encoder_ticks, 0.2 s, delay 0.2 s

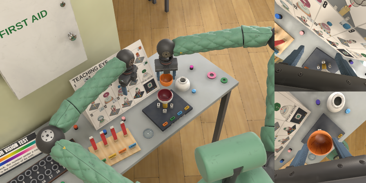R joints 124 33 -112 107 -64 81 -93, 714 -72 214, 1 0 -100, -36 -93 0, 68. L joints 105 38 -92 102 103 -95 -76, 765 115 185, 0 0 -100, 65 -76 0, 87. Torso joints 485. Base. Camera -231 373 1418, 60 -18 -78, -38 -92 -8
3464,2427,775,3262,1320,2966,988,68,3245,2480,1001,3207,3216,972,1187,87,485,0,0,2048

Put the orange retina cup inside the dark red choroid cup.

3462,2412,777,3315,1314,2939,1039,62,3244,2480,1001,3206,3215,973,1187,87,486,0,0,2048
